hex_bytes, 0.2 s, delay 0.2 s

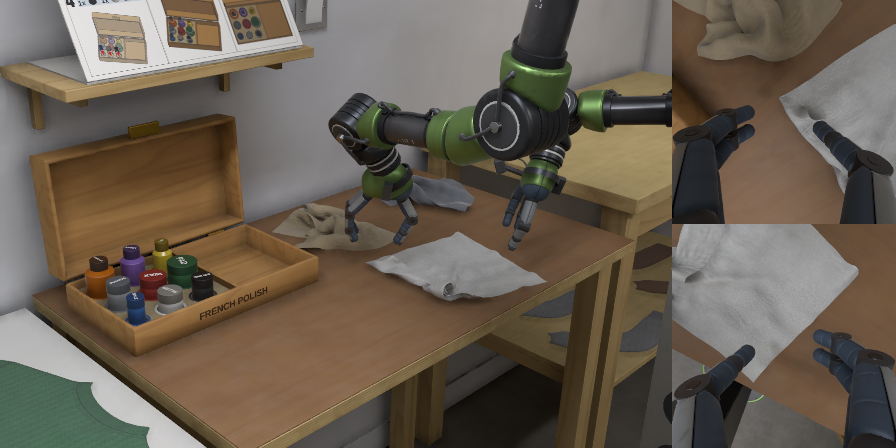R 338 635 1480, -27 95 14, 17 -10 98, 64, tips 0 -41 145, 12 40 147, -12 40 147. L 82 635 1462, -13 97 21, 99 13 -3, 64, tips 0 41 145, 12 -40 147, -12 -40 147. Base. Camera 1527, 0 39 92, 100 -1 0

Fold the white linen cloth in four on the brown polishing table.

83D70983B7F27649A37D58008008008008008008008008008628B283E7EC7846EB7D9800800800800800800800800800800800800
